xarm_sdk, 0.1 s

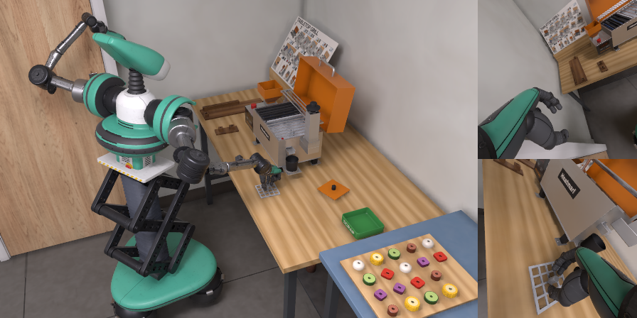R 251 -492 29, 1 0 -100, 99 11 1, 29, tips 15 25 124, 24 68 125, 6 69 126, -10 41 66, -21 39 59. L 310 372 418, 0 0 -100, -94 34 0, 41, tips 15 -19 124, 24 -74 126, 7 -75 125, -10 -40 66, -22 -39 60. Base. Camera -1053 -1298 1265, 66 48 -58, 57 -82 -4
right.set_servo_cartesian([251.0, -491.7, 29.0, 179.7, -0.2, 96.1])
right.set_gripper_position(253)
right.move_thumb(14.8, 24.8, 124.1)
right.move_index(23.9, 68.2, 125.0)
right.move_middle(5.9, 68.5, 125.6)
right.move_ring(-9.7, 40.5, 66.0)
right.move_little(-21.4, 39.3, 59.5)
left.set_servo_cartesian([309.9, 371.6, 417.6, -180.0, 0.0, -110.1])
left.set_gripper_position(359)
left.move_thumb(15.2, -18.9, 124.3)
left.move_index(23.8, -74.2, 125.6)
left.move_middle(6.6, -74.8, 125.1)
left.move_ring(-10.2, -40.4, 65.8)
left.move_little(-21.7, -38.8, 59.5)
base.move(0.0, 0.0, 0.0)

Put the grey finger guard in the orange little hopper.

right.set_servo_cartesian([251.3, -491.0, 28.3, 179.6, -0.1, 96.1])
right.set_gripper_position(256)
right.move_thumb(14.7, 24.6, 124.1)
right.move_index(23.9, 68.3, 125.1)
right.move_ring(-9.7, 40.5, 66.1)
right.move_little(-21.2, 39.3, 59.5)
left.set_servo_cartesian([310.0, 371.8, 417.6, -180.0, 0.0, -110.1])
left.move_thumb(15.5, -19.1, 124.2)
left.move_index(23.7, -74.8, 125.8)
left.move_middle(6.6, -74.7, 125.1)
left.move_ring(-10.2, -40.4, 65.2)
left.move_little(-21.2, -39.3, 59.2)
base.move(0.0, 0.1, 0.0)
